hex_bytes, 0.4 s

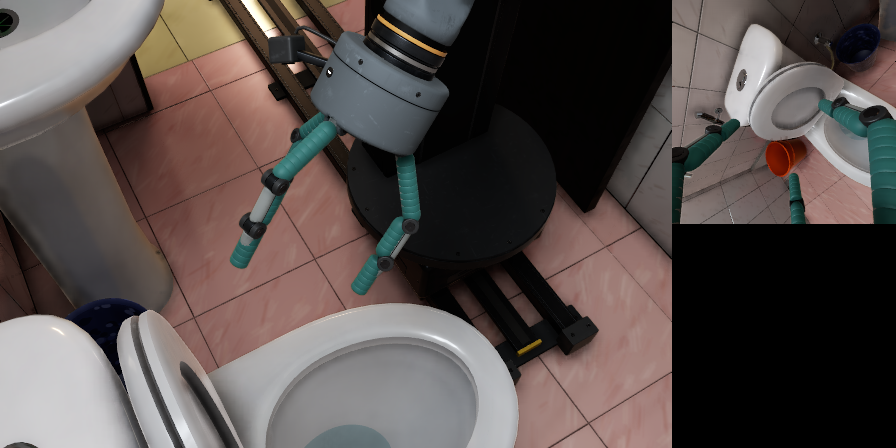R -52 555 320, -48 73 -48, -35 34 87, 128. Camera 1430, -1 84 54, 100 2 0

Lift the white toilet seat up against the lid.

done
